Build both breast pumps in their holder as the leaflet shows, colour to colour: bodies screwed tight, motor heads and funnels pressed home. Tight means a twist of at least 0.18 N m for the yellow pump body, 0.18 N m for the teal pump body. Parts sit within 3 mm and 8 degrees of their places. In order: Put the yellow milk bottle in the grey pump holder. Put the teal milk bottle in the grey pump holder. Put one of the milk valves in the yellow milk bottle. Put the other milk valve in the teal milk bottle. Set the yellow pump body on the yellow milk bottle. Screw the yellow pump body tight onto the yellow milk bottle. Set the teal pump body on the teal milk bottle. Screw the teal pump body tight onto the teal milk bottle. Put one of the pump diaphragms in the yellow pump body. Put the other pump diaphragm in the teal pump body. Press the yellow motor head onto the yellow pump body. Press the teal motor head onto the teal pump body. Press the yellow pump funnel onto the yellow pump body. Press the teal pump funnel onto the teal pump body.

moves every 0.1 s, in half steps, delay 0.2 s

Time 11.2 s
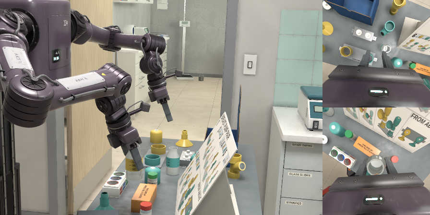C512 R485612569533593519550500413049e430548486 L511601668534594503508500400035e447532724

B491560501
B491561501
B491562501
B491562501
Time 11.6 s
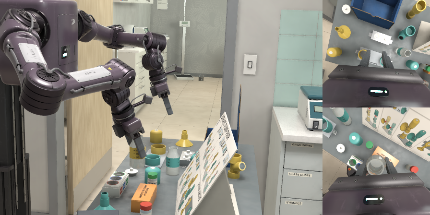C512 R486612596533593519550500413049e431548513 L512601695534594503508500400035e448532751

B491562501
B491562500
B491561500
B491559501
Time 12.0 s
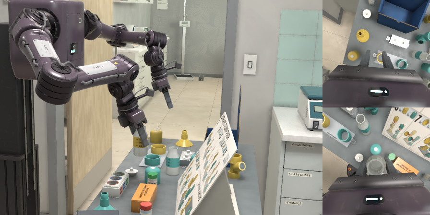C512 R487612625533593519550500414049e433548541 L513601723535594503509500400035e449532779

B491557501
B492555501
B492552501
B493549500
